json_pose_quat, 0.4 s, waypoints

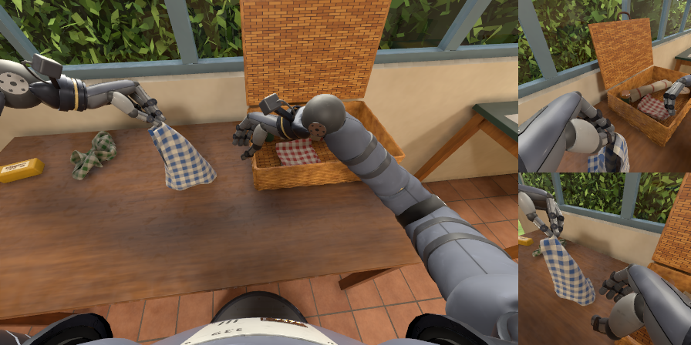R 481 45 240, -15 55 -82, 92 37 9, 35, tips 15 22 124, 21 72 126, 4 72 126, -12 73 122, -28 74 109. L 524 248 296, -2 -58 -82, -94 29 -17, 0, tips 15 -39 125, 22 -52 126, 4 -51 126, -12 -47 122, -28 -49 110. Base. Head 0 52. Camera 126 0 594, 62 0 -79, 0 -100 0
{"right": {"position": [0.481, 0.045, 0.240], "rotation": [0.224, -0.524, -0.797, -0.201], "gripper": 0.035, "thumb": [0.015, 0.022, 0.124], "index": [0.021, 0.072, 0.126], "middle": [0.004, 0.072, 0.126], "ring": [-0.012, 0.073, 0.122], "little": [-0.028, 0.074, 0.109]}, "left": {"position": [0.524, 0.248, 0.296], "rotation": [0.183, 0.547, -0.781, 0.240], "gripper": 0.000, "thumb": [0.015, -0.039, 0.125], "index": [0.022, -0.052, 0.126], "middle": [0.004, -0.051, 0.126], "ring": [-0.012, -0.047, 0.122], "little": [-0.028, -0.049, 0.110]}, "base": [0.000, 0.000, 0.000], "head": [0.001, 0.907]}

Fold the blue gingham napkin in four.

{"right": {"middle": [0.004, 0.072, 0.125]}, "left": {"position": [0.494, 0.234, 0.329], "rotation": [0.224, 0.526, -0.778, 0.263], "thumb": [0.017, -0.060, 0.118], "index": [0.020, -0.039, 0.121], "middle": [0.004, -0.045, 0.123], "ring": [-0.012, -0.047, 0.121], "little": [-0.027, -0.050, 0.109]}, "base": [0.000, 0.000, -0.001]}
